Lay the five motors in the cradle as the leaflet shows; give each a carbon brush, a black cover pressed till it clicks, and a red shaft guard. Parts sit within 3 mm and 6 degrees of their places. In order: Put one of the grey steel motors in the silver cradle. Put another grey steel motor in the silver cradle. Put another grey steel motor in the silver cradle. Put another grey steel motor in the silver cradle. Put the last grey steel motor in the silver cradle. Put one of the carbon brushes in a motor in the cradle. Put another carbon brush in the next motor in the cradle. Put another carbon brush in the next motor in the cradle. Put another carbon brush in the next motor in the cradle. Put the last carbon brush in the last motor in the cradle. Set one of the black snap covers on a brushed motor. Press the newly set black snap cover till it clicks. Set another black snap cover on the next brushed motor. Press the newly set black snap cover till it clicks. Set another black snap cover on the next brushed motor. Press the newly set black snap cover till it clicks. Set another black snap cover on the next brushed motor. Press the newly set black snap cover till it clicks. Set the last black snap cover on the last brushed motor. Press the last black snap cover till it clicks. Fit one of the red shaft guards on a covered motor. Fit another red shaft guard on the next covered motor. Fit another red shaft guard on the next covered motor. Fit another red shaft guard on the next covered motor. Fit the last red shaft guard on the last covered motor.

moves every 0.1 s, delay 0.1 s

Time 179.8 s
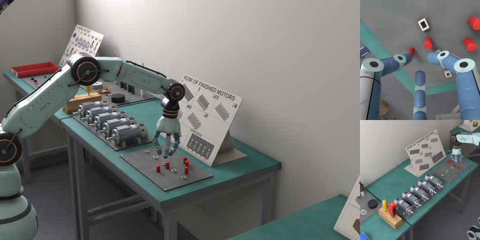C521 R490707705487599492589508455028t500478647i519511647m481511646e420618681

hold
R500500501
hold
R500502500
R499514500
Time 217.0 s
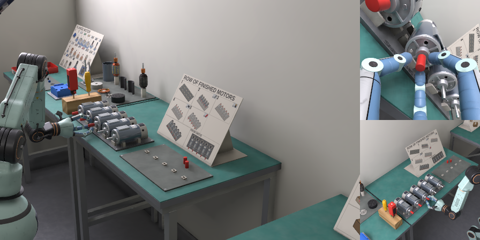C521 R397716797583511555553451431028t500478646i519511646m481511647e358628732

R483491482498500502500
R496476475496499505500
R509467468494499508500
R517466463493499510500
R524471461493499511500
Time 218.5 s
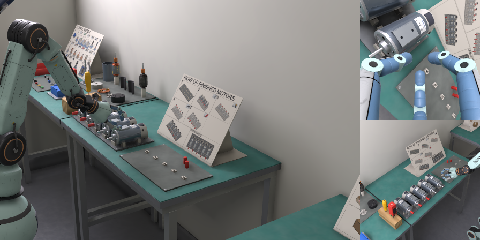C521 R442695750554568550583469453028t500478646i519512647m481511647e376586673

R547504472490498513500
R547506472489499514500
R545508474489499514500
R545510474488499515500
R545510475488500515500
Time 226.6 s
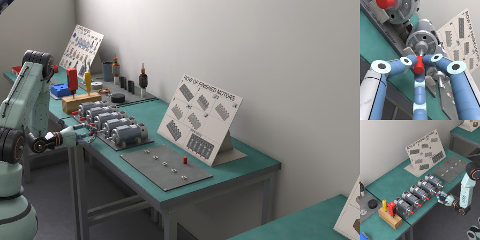C521 R407716775583506555551450430010t500487647i511506647m489506646e366626729

R504500502
R505500503
R505500503
R504500502
hold
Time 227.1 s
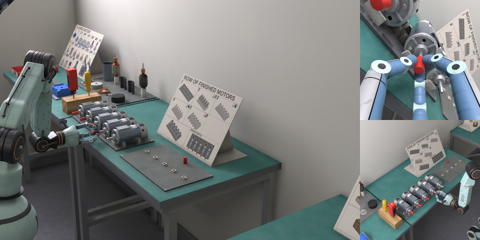C521 R409716776583506555551450430010t500487647i511506647m489506646e368626729

R500500500
hold
R500500500
R503500502
R506500504
R508500505
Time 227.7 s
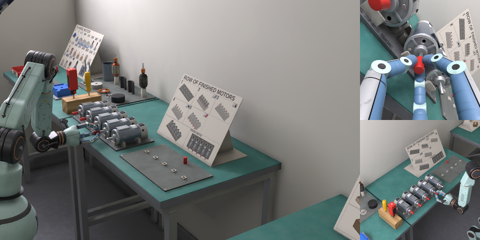C521 R410716777583506555551450430010t500487647i511506647m489506646e369626729

R509500505
R506500503
hold
hold
Rt500506498i495496497m504496498
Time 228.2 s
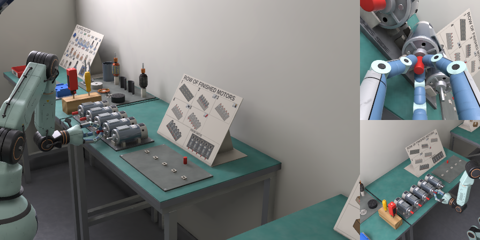C521 R413716779583506555551450430010t500487647i511506647m489506646e370626729

Rt500502499i498499499m502498499
Rt500499500i501501500m499501500
Rt500497500i503502500m497502500
Rt500495500i505502500m496503500
Rt500491500i508505500m492505500
Rt500494500i506503500m494503500
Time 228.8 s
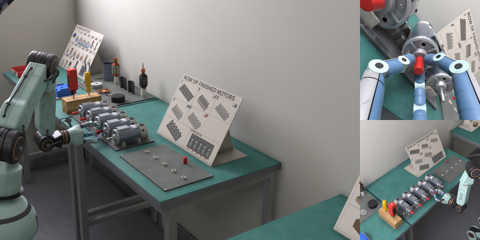C521 R413716779583506555551450430021t500481647i516509647m484509646e370626729

Rm496502500
Rm499501500
hold
R499500500
R494500497
R487500492
R482500488
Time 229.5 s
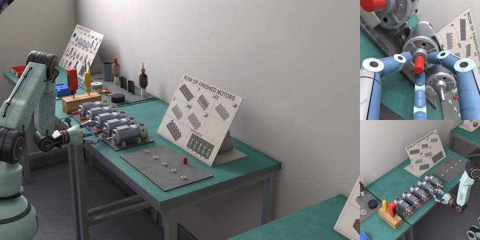C521 R411716778583507555551450430028t500477647i519511647m481511646e368626729

R480497485
R487482481497500503500
R498465476493499508500
R512460469491499512500
R523464466490500515500
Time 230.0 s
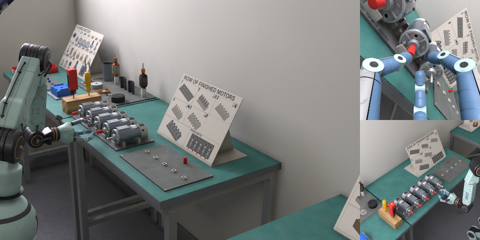C521 R405706767581517556556450434028t500477647i519511647m481511646e367607714

R534474468491500516500
R543483472491499516500
R549488477492499516500
R551490481492498515500
R553492482492497514500
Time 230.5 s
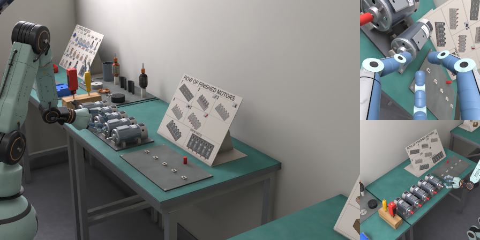C521 R427696752571548551570457442029t500478647i519511647m481511646e375588679

R552494481492497514500
R551497480491497514500
R550500479490496515500
R548504479489497516500
R546507479488498516500
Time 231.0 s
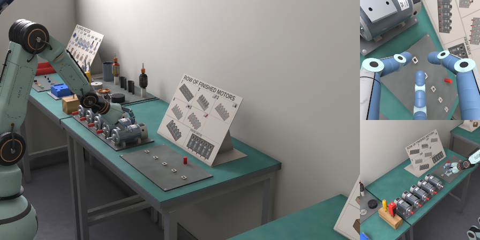C521 R455695742552573545583469454029t500478647i519511647m481511646e380587672

R544509481489499515500
R543511483489500515500
R543512485488500515500
R544512486487500515500
R547512487487500515500
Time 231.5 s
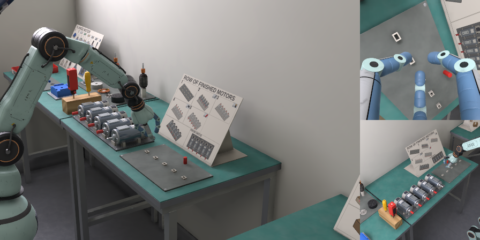C521 R478701732527592527591485460029t500478647i519511647m481511646e399598679

R549511487487500514500
R548510484488500513500
R545509481488499511500
R537507479489499509500
R525505481492500507500
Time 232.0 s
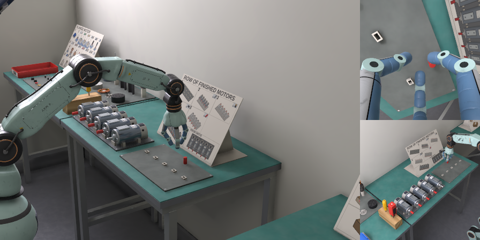C521 R503707722503600504593499463029t500478647i519511647m481511646e425628685

R513503489496500504500
hold
hold
hold
hold
